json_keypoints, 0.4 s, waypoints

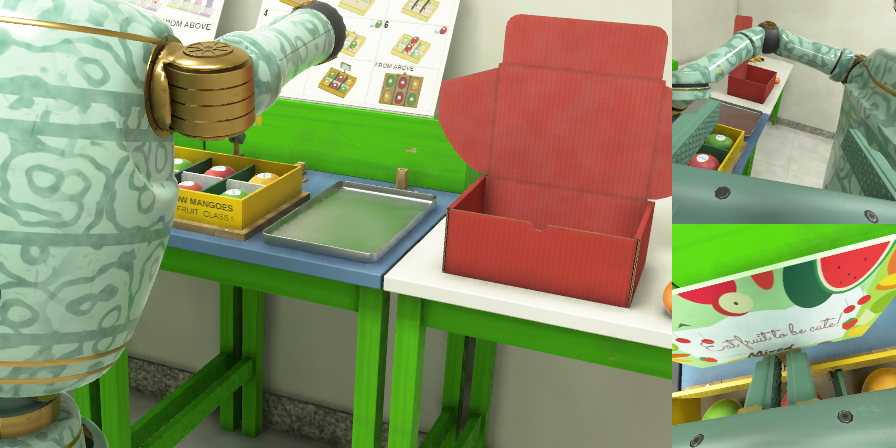R 678 -43 882, 69 -8 -72, -12 -99 -1, 7. L 346 196 1117, 2 -100 -7, -100 -2 0, 110. Base. Camera -939 -695 1334, 91 25 -34, 28 -96 4
{"right": {"points": [594.4, -33.8, 968.3, 679.4, -29.8, 882.6, 676.1, -56.6, 882.3]}, "left": {"points": [344.4, 315.3, 1125.2, 281.2, 194.6, 1116.9, 411.2, 196.6, 1117.0]}, "base": [0.0, 0.0, 0.000]}

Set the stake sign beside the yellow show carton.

{"right": {"points": [594.4, -33.9, 957.5, 678.9, -33.8, 871.7, 676.3, -53.6, 871.5]}, "left": {"points": [344.5, 315.1, 1125.2, 281.3, 194.4, 1116.8, 411.3, 196.3, 1117.0]}, "base": [-0.1, -0.1, 0.000]}
